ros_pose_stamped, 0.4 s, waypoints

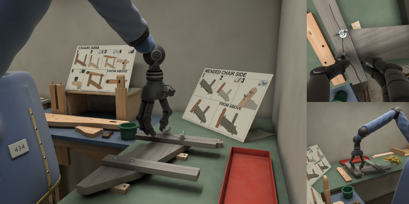R 554 157 888, 1 0 -100, -61 -79 -1, 39, tips 0 -33 177, 15 28 178, -15 28 178. Base. Camera 676 -729 1175, -14 97 -21, 99 14 -1
pose: {position: {x: 0.5543, y: 0.1568, z: 0.8884}, orientation: {x: -0.946, y: 0.323, z: -0.005, w: 0.002}}
gripper: {position: 0.0392}
thumb: {thumb_x: 0.0000, thumb_y: -0.0335, thumb_z: 0.1771}
index: {index_x: 0.0152, index_y: 0.0282, index_z: 0.1784}
middle: {middle_x: -0.0152, middle_y: 0.0283, middle_z: 0.1784}
base: {forward: 0.0000, left: 0.0000, turn_left: 0.000}

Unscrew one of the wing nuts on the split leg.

pose: {position: {x: 0.5950, y: 0.1565, z: 0.8874}, orientation: {x: -0.946, y: 0.324, z: -0.003, w: 0.000}}
gripper: {position: 0.0340}
thumb: {thumb_x: 0.0000, thumb_y: -0.0279, thumb_z: 0.1767}
index: {index_x: 0.0152, index_y: 0.0283, index_z: 0.1784}
middle: {middle_x: -0.0152, middle_y: 0.0276, middle_z: 0.1784}
